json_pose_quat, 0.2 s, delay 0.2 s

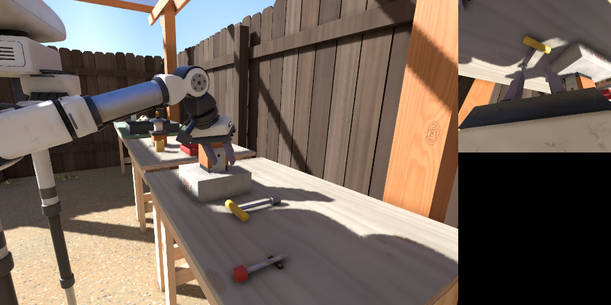R 680 -211 194, 40 26 -88, -75 64 -15, 44. Base. Camera 518 -798 358, 28 93 -23, 96 -29 1
{"arm": {"position": [0.680, -0.211, 0.194], "rotation": [0.243, -0.421, 0.874, 0.030], "gripper": 0.044}, "base": [0.000, 0.000, 0.000]}

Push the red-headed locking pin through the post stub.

{"arm": {"position": [0.666, -0.321, 0.136], "rotation": [0.321, -0.253, 0.912, 0.033]}}
